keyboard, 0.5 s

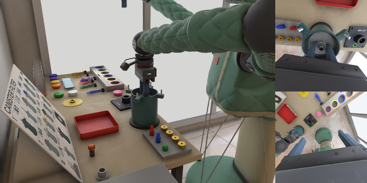R -63 22 1179, 0 100 0, -2 0 100, 110. L 24 359 863, 0 100 1, -28 0 96, 31. Base. Camera 481, 0 37 93, 100 1 0

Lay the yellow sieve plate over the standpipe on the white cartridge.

L> r12 z11
